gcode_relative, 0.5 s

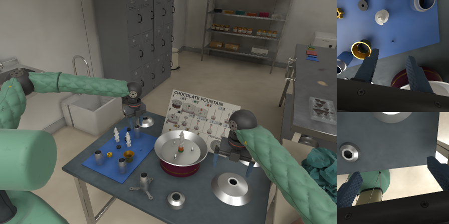R 553 -440 274, 0 0 -100, 0 -100 0, 110. L 772 83 179, 0 -1 -100, 81 -59 1, 47. Base. Camera -77 -417 885, 79 29 -54, 36 -93 3

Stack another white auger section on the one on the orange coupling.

T2 G91 G1 X-0.1 Y50.5 Z-36.4 A-0.1 B0.1 C-5.5 S46.7
